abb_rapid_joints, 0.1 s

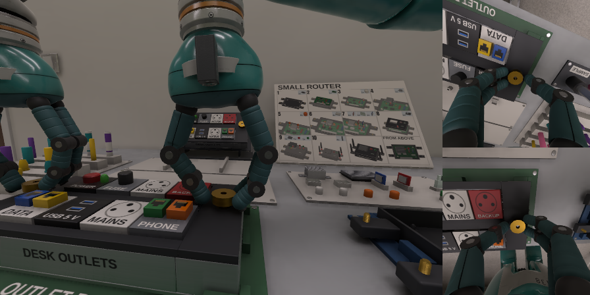R joints 117 33 -68 113 95 -98 -165, 364 30 59, -1 -5 -100, 0 -100 5, 23, tips 0 -21 145, 12 20 146, -12 20 147. L joints 144 99 -114 137 -78 73 166, 374 265 62, 1 -5 -100, -25 97 -5, 27, tips 0 22 145, 12 -21 146, -12 -21 146. Torso joints 359. Base. Camera 184 10 133, 98 11 -16, 11 -99 0
T_ROB_R: MoveAbsJ [116.6,33.5,-68.3,113.3,94.7,-98.3,-164.5], vmax, fine, tool0;
T_ROB_R: g_MoveTo 23.2;
T_ROB_R: Set_thumb [0.0,-20.6,145.3];
T_ROB_R: Set_index [11.5,19.7,146.2];
T_ROB_R: Set_middle [-11.5,19.6,146.7];
T_ROB_L: MoveAbsJ [144.3,98.5,-113.8,136.5,-77.7,72.8,165.9], vmax, fine, tool0;
T_ROB_L: g_MoveTo 26.5;
T_ROB_L: Set_thumb [0.0,22.4,145.3];
T_ROB_L: Set_index [11.5,-21.3,146.2];
T_ROB_L: Set_middle [-11.5,-21.2,146.4];
Set_torso [358.6];
Set_base [0.0,0.0,0.0];

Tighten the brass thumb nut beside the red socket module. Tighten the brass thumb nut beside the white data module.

T_ROB_R: MoveAbsJ [116.7,33.7,-68.9,113.4,94.7,-97.6,-166.2], vmax, fine, tool0;
T_ROB_R: g_MoveTo 3.4;
T_ROB_R: Set_thumb [0.0,-13.8,142.9];
T_ROB_R: Set_index [11.5,14.5,144.8];
T_ROB_R: Set_middle [-11.5,13.5,144.8];
T_ROB_L: MoveAbsJ [143.5,98.6,-114.3,136.6,-78.5,71.8,167.7], vmax, fine, tool0;
T_ROB_L: g_MoveTo 17.5;
T_ROB_L: Set_thumb [0.0,15.6,145.2];
T_ROB_L: Set_index [11.5,-14.7,146.2];
T_ROB_L: Set_middle [-11.5,-14.5,146.4];
Set_torso [360.4];
